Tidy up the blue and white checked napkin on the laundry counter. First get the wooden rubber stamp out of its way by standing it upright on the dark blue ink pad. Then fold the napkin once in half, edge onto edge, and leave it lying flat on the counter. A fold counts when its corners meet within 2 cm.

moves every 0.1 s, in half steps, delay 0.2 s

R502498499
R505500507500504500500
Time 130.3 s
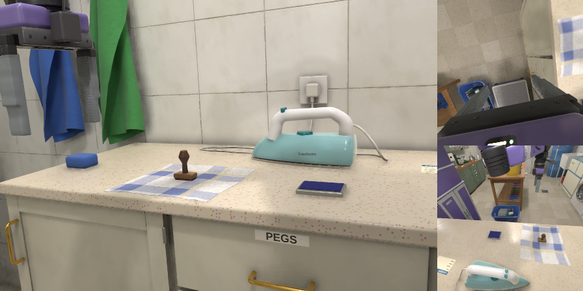C511 R445514377500600500543500590110e523454410

R509504522500512500493
R516510539500522500500
R523514555500530500489
R524516563500532500500
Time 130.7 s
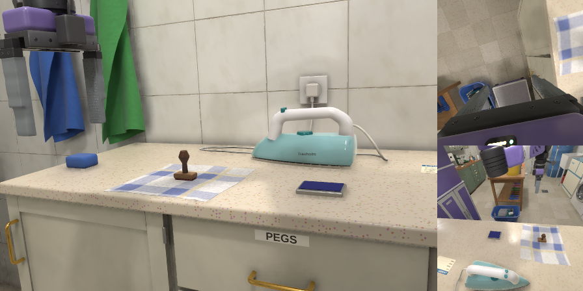C511 R446515380500600500549500587110e525454410

R527516565500534500495
R527516565502534499500
R525516565502534499496
R524516563501534502500
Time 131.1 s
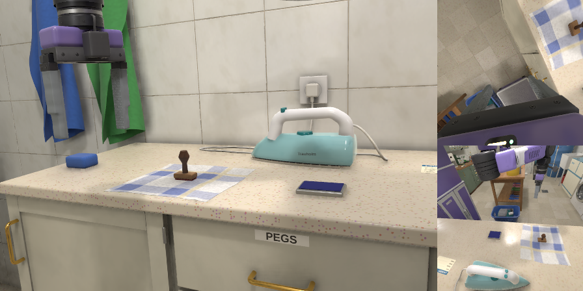C511 R452519396500600499571500570094e536457409

R526516563501534502495
R527516565502534499500
R525516565502534499496
R527516565500534500500
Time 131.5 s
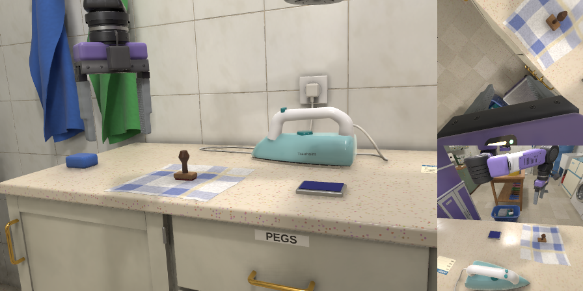C511 R457523409500600499585501552085e542459408

R526516563500534500495
R526516563502534499500
R525516565502534499495
R525516565502532499500
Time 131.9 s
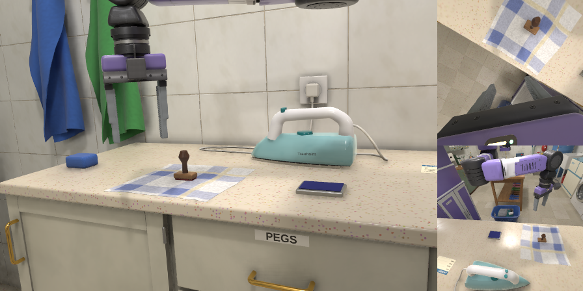C511 R463527424500600499596500528076e546461407

R526518563502532499496
R526516563501534502500
R525516565501534502495e498516501
R525516565502534499500e494516500
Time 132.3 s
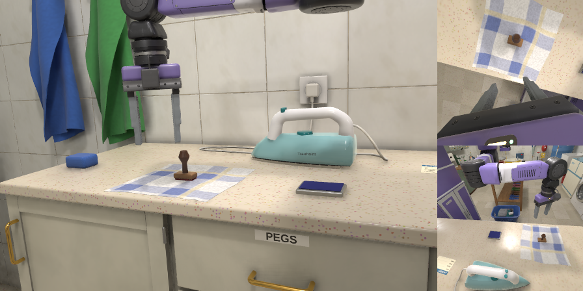C511 R469531438500600499600500502067e547463406

R524516563502534499496
R526514563502534499500
R526518561502534499500
R522512552503528501500
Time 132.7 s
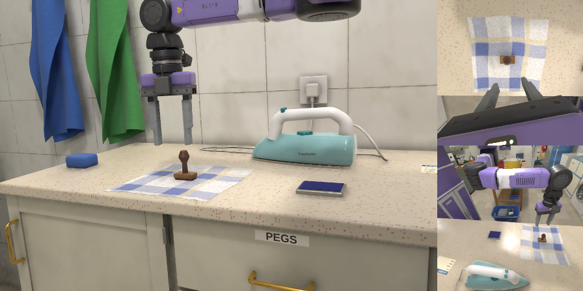C511 R474536453500600499597500476058e546466407

R516508539502520499500
R507504523502512499500
R503500507502504499497
R502496499500500500497
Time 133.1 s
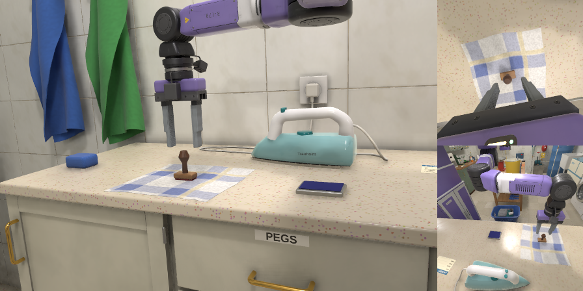C511 R478539464500600499591500458058e543467407

hold
hold
hold
hold
hold
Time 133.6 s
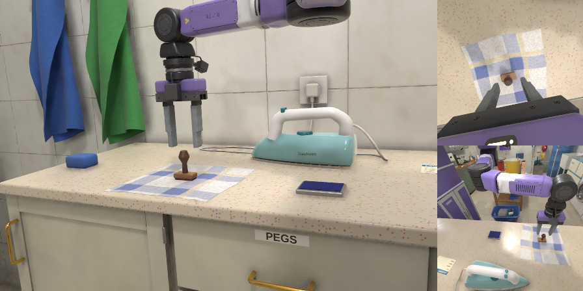C511 R479539464500600499590500457055e542468408

hold
R500494496
hold
R499496498
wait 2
R499508498
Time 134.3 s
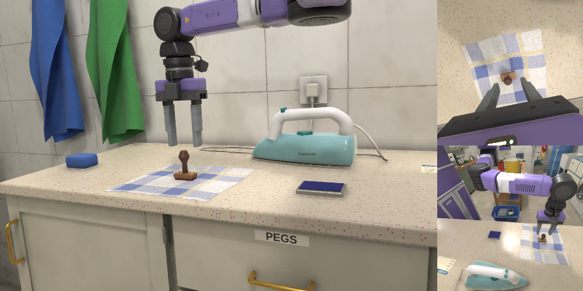C511 R479538464500600500590500457055e542467408

R498524501500500500496
R496538502
R496548502502500499495
R496546502
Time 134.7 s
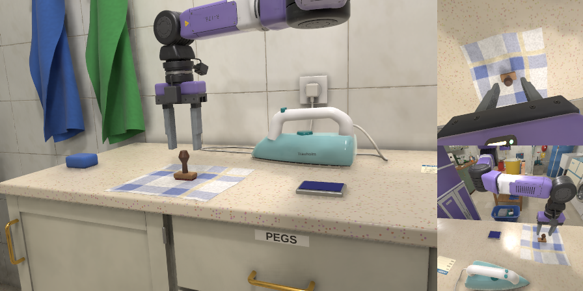C511 R478541464500600499590500457055e542469408

R496536500
R497520499501500502500
R500506500
hold
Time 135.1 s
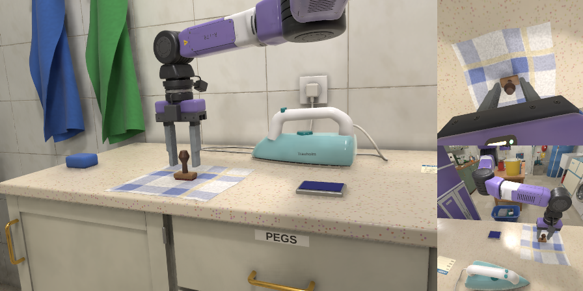C511 R478551465501600500590499457050e540474407

R499496498500500500463
hold
hold
hold
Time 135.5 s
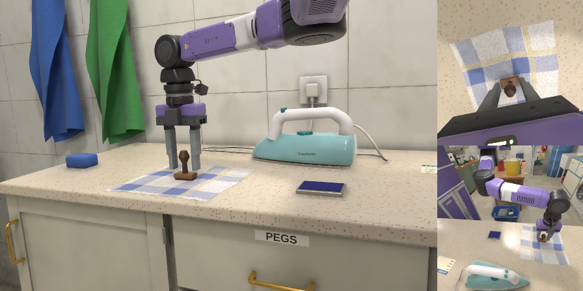C511 R477552465500600500590500457050e540475407

hold
hold
R505476496
R516458491
R541458479
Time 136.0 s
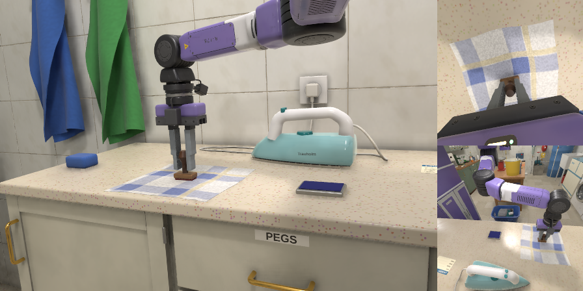C511 R477552465500600500590500457024e540475407

R564470462
R580482453
R586494451
R587498453e584506458
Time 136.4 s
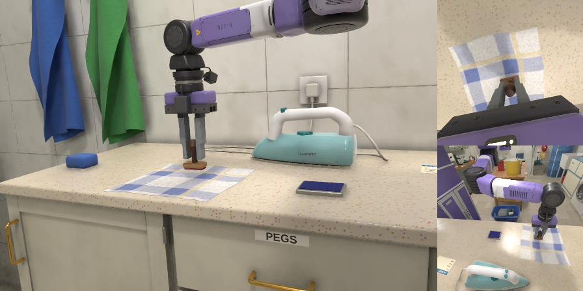C511 R486545461500600501590500457024e551471405

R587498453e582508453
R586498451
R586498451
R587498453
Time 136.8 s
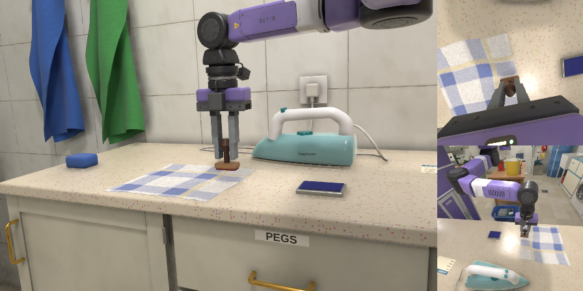C511 R505544450500600500590501457024e570471395

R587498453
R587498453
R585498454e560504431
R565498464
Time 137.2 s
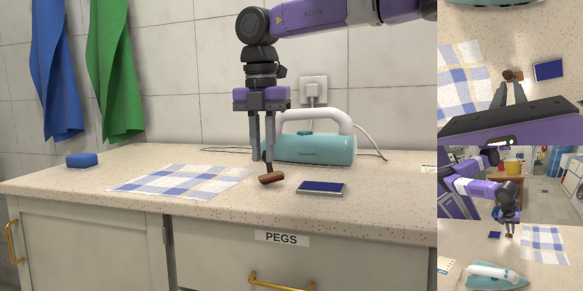C511 R524545440500600500590501457013e587470382

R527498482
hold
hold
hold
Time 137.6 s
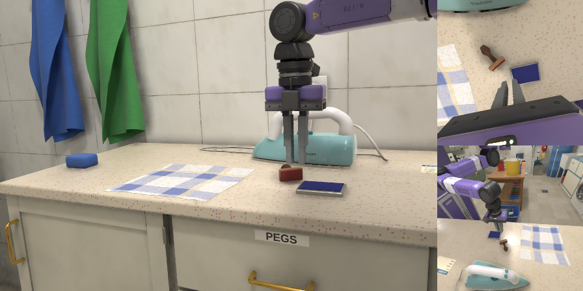C511 R537545433499600500590501457013e596471371

R500498511500494500504
R500500526500486500513
R501500543500478500500
R502500556500472500509
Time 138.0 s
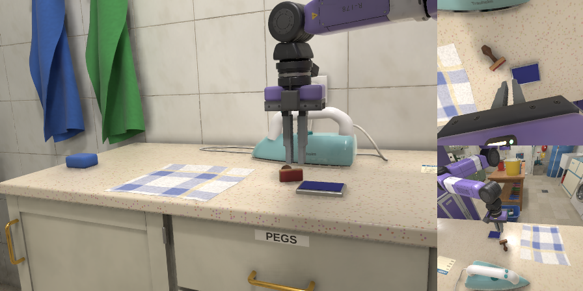C511 R537545434500600500591500459016e596471372

R501500560502470499500
R501502560502470499509
R501502560502470499500
R500500556502472499504
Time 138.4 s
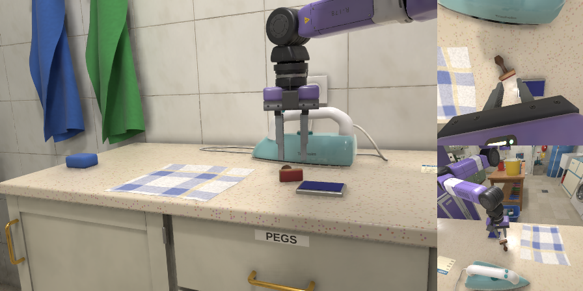C511 R538545445500600500597500478035e590470379

R499498544502478499500
R502498530502484499500
R502498514
hold
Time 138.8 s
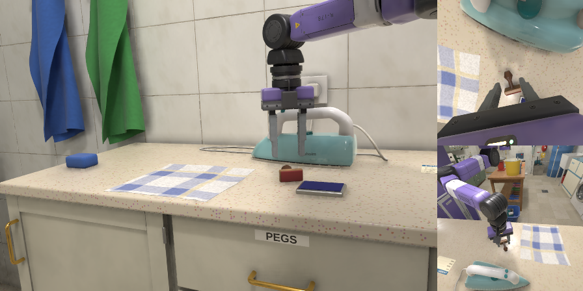C511 R538546458500600500600500498048e583469386

R499498498500500500500
hold
hold
R499512498
R497530497500500500497
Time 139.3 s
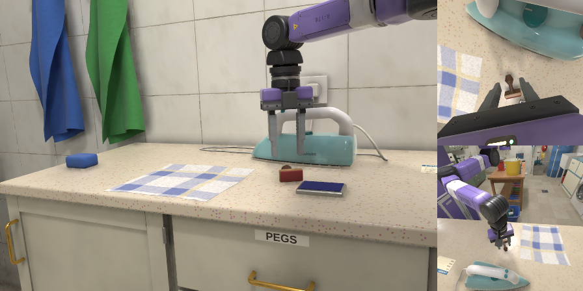C511 R538546460500600500600500502048e582469387

R494538496
R496540495
R498536496502500499497
R499528498
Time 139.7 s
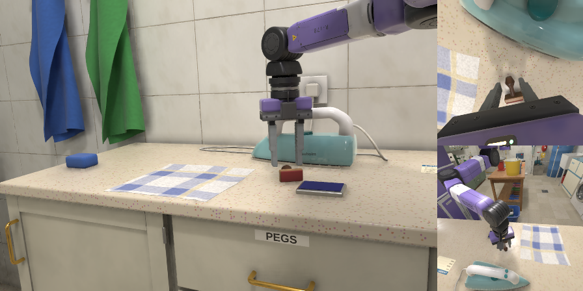C511 R537553459500600499600500502045e581472387

R499514498
hold
hold
R499498498500500500497
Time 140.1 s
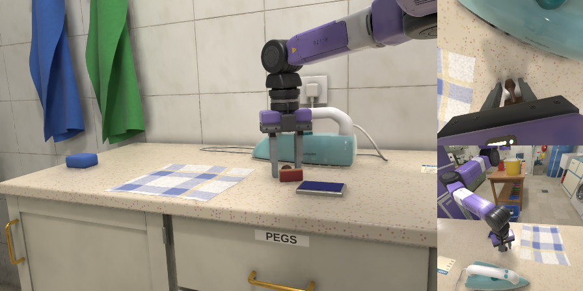C511 R537559459500600500600500502042e580476387

hold
R499498498500500500497
hold
R500498500500500500497
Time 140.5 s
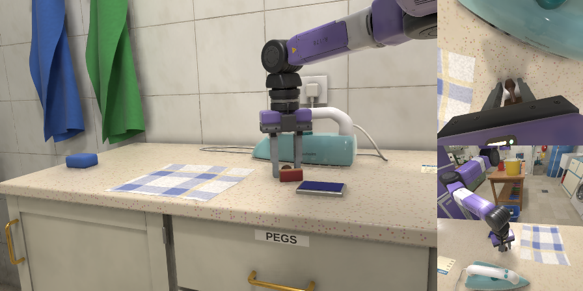C511 R537559459500600500600500502036e580476387

hold
R499498498500500500497
hold
R499498498500500500497
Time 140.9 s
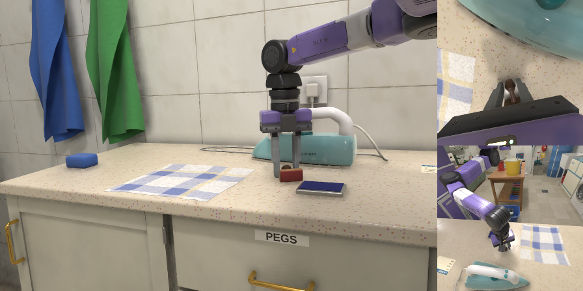C511 R537559459500600500600500502030e580476387

hold
R499498498500500500497
hold
R501494497
R500480494e508498492
R501462491
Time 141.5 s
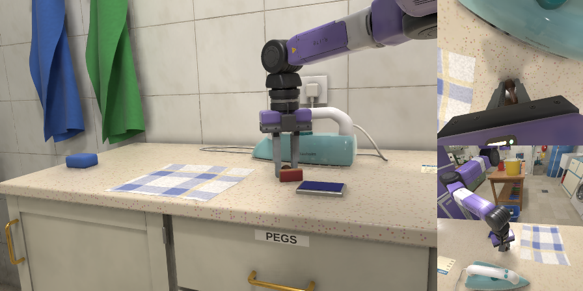C511 R537559459500600500600500502026e580476387

R501454487500500500496
R501450482500500500509
R499454481
R499456483
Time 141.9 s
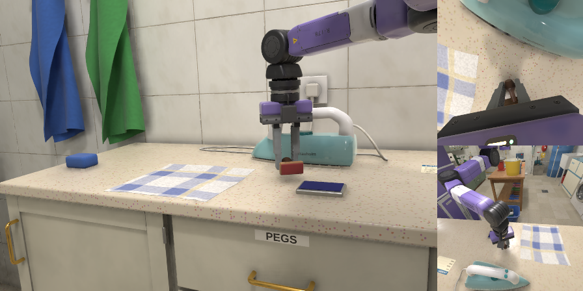C511 R537552458500600500600500502025e582473386

R501460482
R500468485500500500509
R499480492
hold
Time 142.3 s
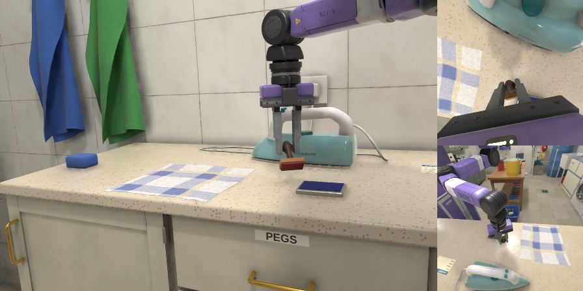C511 R537543454500600500600500502026e586468384

hold
hold
hold
R505498487506506500500
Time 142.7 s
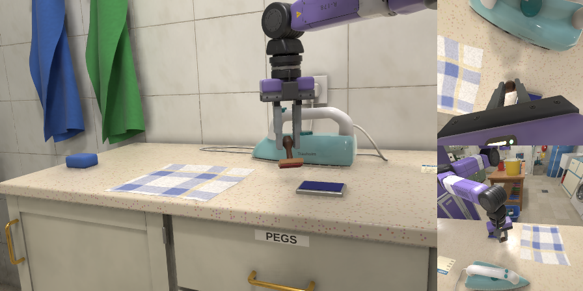C511 R537541453500600500600500502026e586467383

R510498476514512496500
R517496467520516496500
R521496461524520494500
R523494456526524494500
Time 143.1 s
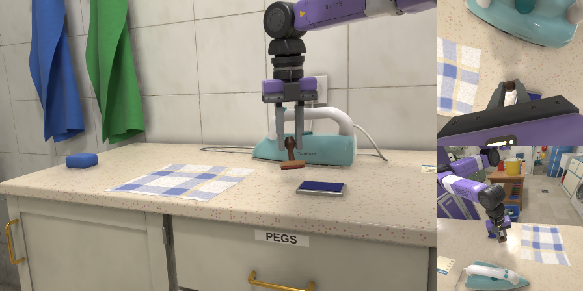C511 R538541451501600505600499497026e589467380

R520494455526524495500e541510442
R521494457526524495500
R521496457526524494500
R523496456526524494500
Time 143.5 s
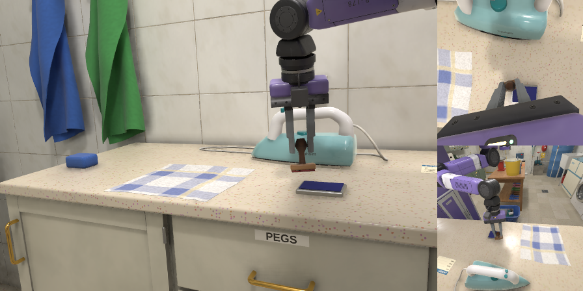C511 R543541442508597523598497480026e599467367

R521494457526522494500
R518494464520518496500
R511496476514514496500
R505496487
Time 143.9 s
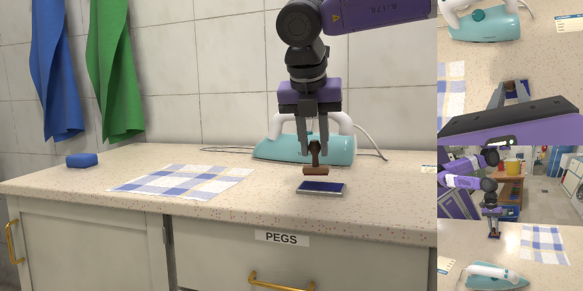C511 R548540431519589542592499461026e606471355

R500498496502502499500
R502498499
hold
hold
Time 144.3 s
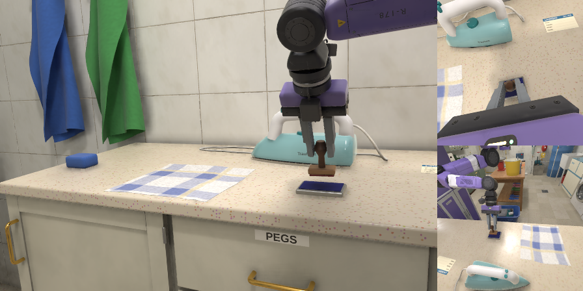C511 R549540429522587544590500456026e606472354

hold
hold
R500498500
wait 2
R496514495
R494528492502500499500
R495524493
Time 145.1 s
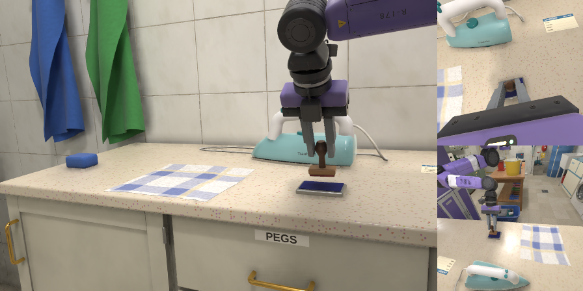C511 R549540429522587544590500456026e606472354

R498512496500500500522
hold
R499502498
Re501506497
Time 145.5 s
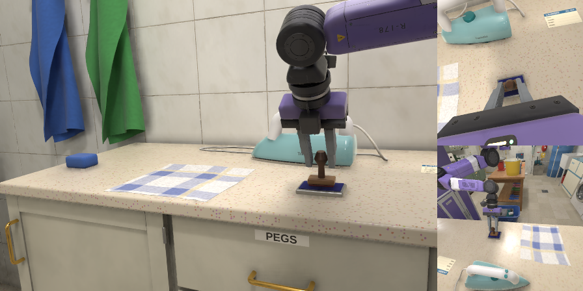C511 R549545428522587545590500456043e606475354

hold
hold
R492464482
R482434468500502500500
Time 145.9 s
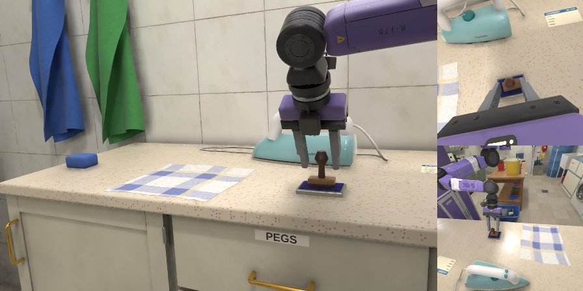C511 R549545428522587545590500456048e606476354

R474436479498508505500e496474517
R470454500498516510497e485494532
R466476523496524512500e473508550
R465496541493530514500e464518563
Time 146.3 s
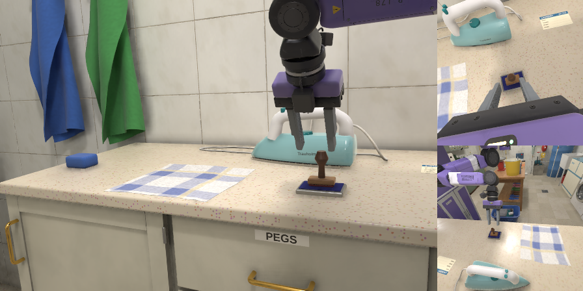C511 R544534424521588543588502453048e606470355

R464504548494532516500
R466504549495532515496
R465502547495532515500
R465502547494532516500
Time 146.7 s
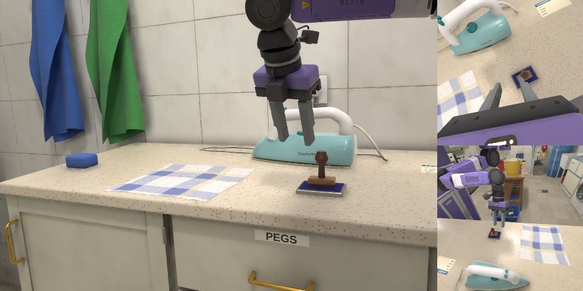C511 R537533433520592534574508434041e599473367

R464502548494532516500
R464504548496530517497
R464504548496530517500e457520537
R464502548495532515500e456520536
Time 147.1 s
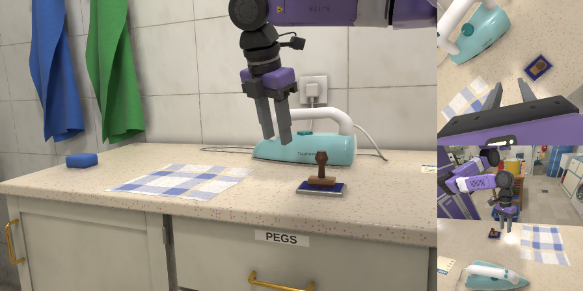C511 R529534444517595525555512417038e589477379

R464502548495532515500
R465502547495532515496
R464502548496530517500
R464502548496530517500
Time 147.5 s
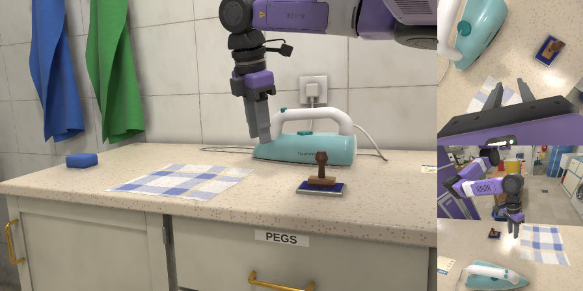C511 R521535455510598517531513406034e579480387

R464500548495532515500
R464500548495532515497
R464502548495532515500
R462502549496532517500
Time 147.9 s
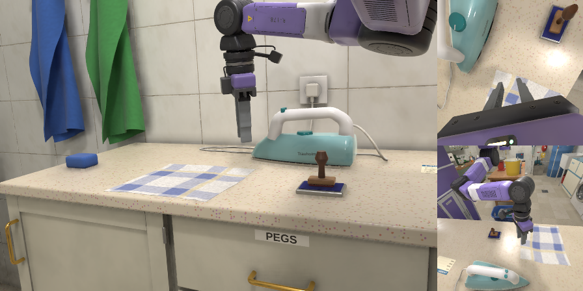C511 R513536466502599511506511401031e569481394

R463500550498530516500
R464500550497530514496
R465504545495532515500
R466510543495532515500
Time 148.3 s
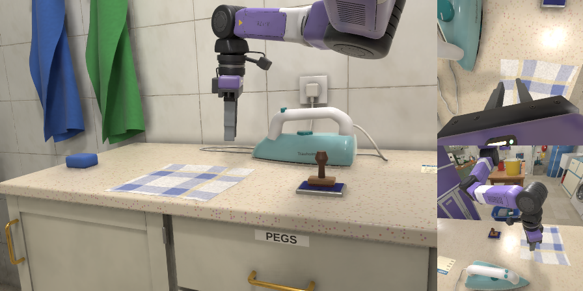C511 R505537477492599508481506402027e558481400

R469516541495530515500
R471526538497526514500
R472544536499516509500
R473560535
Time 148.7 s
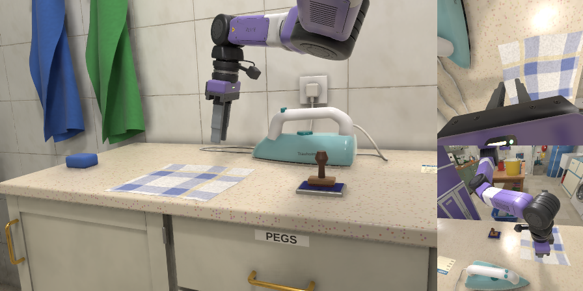C511 R497542488481598506456497410027e543480405

R480560526
R488548514
R496526506
hold
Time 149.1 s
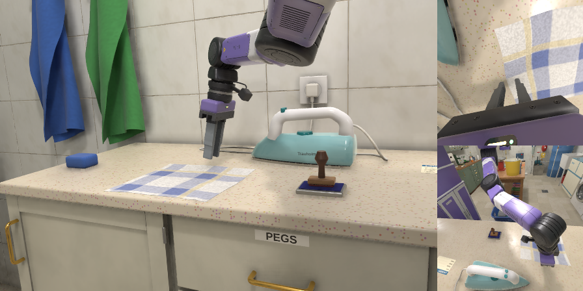C511 R492553493480598506454496411027e532482407

hold
R501496497
hold
R499498498
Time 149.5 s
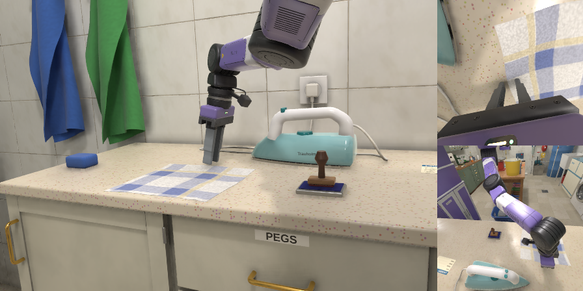C511 R492556494480598507454497411027e529482408

R497508497
R494520496
R497520497
R499516498
